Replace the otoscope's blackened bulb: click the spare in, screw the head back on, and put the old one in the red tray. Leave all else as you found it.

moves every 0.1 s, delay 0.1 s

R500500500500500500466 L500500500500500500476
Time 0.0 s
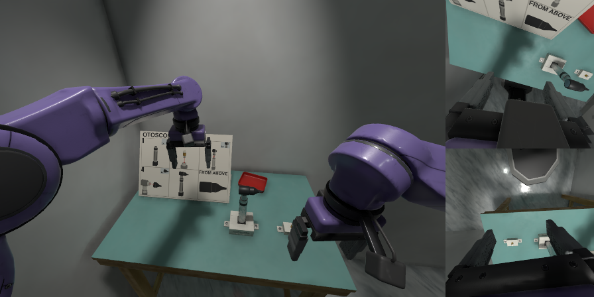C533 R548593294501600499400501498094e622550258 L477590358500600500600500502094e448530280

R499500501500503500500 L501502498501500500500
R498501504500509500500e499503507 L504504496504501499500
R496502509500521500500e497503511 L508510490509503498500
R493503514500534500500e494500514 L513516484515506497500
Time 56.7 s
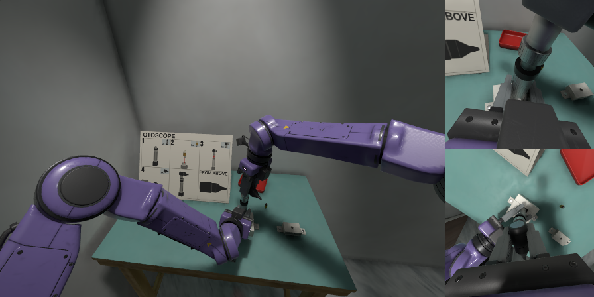C533 R521612352487599501573509567029e584541290 L521641356536546582591501459030e446554299

R499503500506456498500
R498501501505457497500
R498500501504461495500
R498500500502468493500
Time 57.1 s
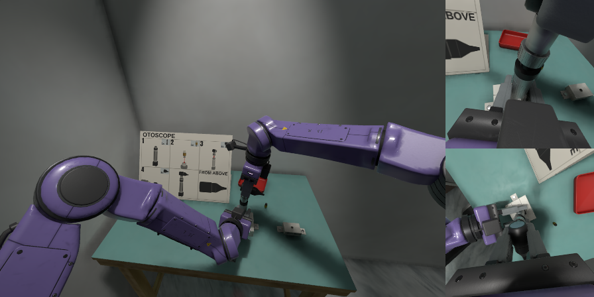C533 R521612352489599501534503594029e585543291 L521641356536545582592500460030e446554299

R498500500501476492500
R498500500500486492500
R498501500500493493500
R499500500
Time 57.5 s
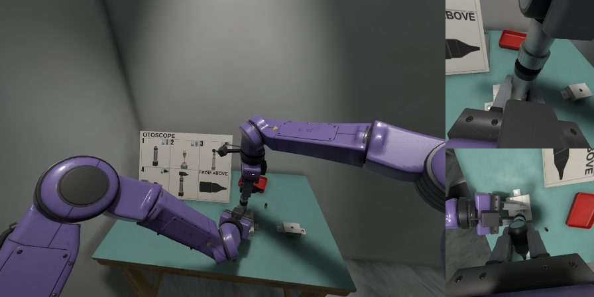C533 R520612352497600500509500600029e581543292 L521641356536545581592500460030e446554299

hold
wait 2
R500501500
R500503500
R500504500
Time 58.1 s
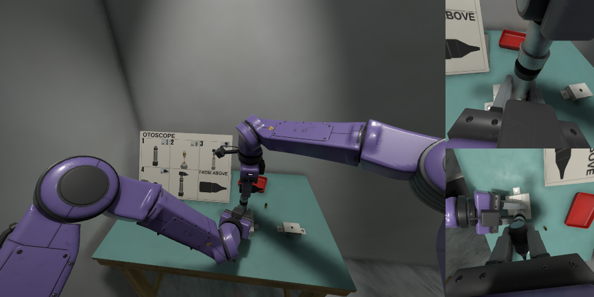C533 R520612352500600500507500600029e578542292 L521641356536546581591500460030e446554299

R500504500500502500500
R500502500500513500500e496497499
R500502500500527500500
R500502500499545500500
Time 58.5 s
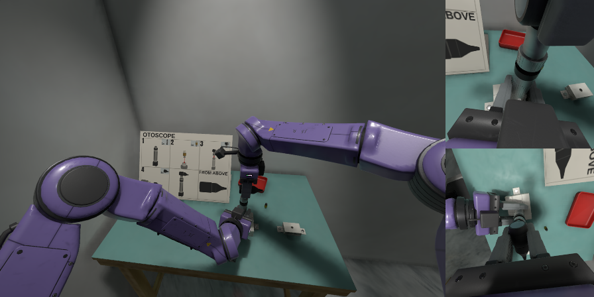C533 R520613352500600500511500599029e578542293 L521641356536546581591500460030e446554299

R500502500499558500500
R500502500499567500500
R500502500500571500500e493493496
R500502500500573501500
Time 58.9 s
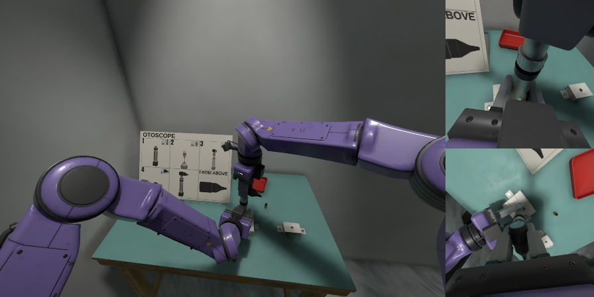C533 R520613352500600500563500577029e577541292 L521641356536546581591500460030e446554299

R500502501500573501500
R500501501500573501500e491491494
R500501501500573500500
R500501501500573500500
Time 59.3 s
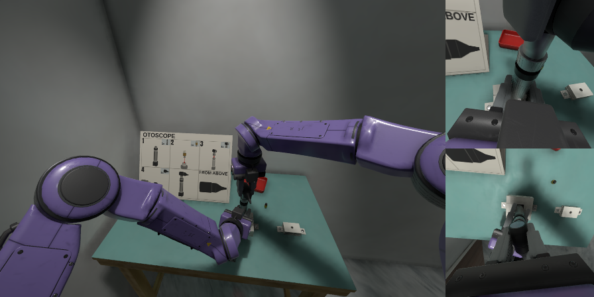C533 R520613351500600499600500506029e574538291 L521641356536546581591501459030e446554299

R500501501500573500500
R501501501501573500500
R501501501501573500500e487490492
R501501501501572500500 L499500501500499499500
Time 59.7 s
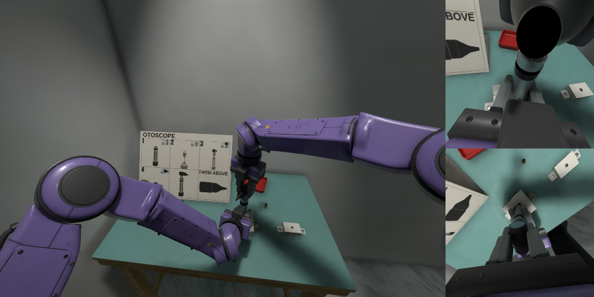C533 R520613351500600499572500430029e571536289 L521641356536545582591501459030e446554299

R501501501500572499500
R501501501500572499500 L499500501
R501501501500573499500e481491491
R501501501500573499500
